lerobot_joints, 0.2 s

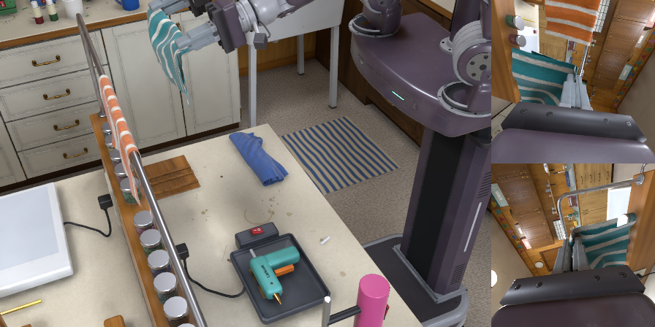R joints 8 19 4 119 -16 -40 -81, 614 -229 1273, 97 4 -23, -23 -2 -97, 8. L joints -36 -2 67 55 -108 39 32, 607 -39 1272, 97 4 -23, 23 0 97, 3. Torso joints 813. Base. Camera 823 925 1780, -25 -72 -64, -93 36 -4
{"right_j1.pos": 8.1, "right_j2.pos": 18.9, "right_j3.pos": 4.4, "right_j4.pos": 119.1, "right_j5.pos": -15.8, "right_j6.pos": -40.1, "right_j7.pos": -80.7, "right_grip.pos": 9, "left_j1.pos": -35.6, "left_j2.pos": -2.1, "left_j3.pos": 67.0, "left_j4.pos": 55.3, "left_j5.pos": -107.7, "left_j6.pos": 38.9, "left_j7.pos": 31.7, "left_grip.pos": 3, "t1.pos": 812.5, "forward.pos": 0.0, "left.pos": 0.0, "turn_left.pos": 0.0}

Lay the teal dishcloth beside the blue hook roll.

{"right_j1.pos": 8.1, "right_j2.pos": 18.0, "right_j3.pos": 3.7, "right_j4.pos": 119.8, "right_j5.pos": -19.1, "right_j6.pos": -34.5, "right_j7.pos": -78.4, "right_grip.pos": 8, "left_j1.pos": -36.1, "left_j2.pos": -2.6, "left_j3.pos": 64.6, "left_j4.pos": 58.9, "left_j5.pos": -101.2, "left_j6.pos": 38.0, "left_j7.pos": 27.4, "left_grip.pos": 4, "t1.pos": 812.6, "forward.pos": 0.0, "left.pos": 0.0, "turn_left.pos": 0.0}
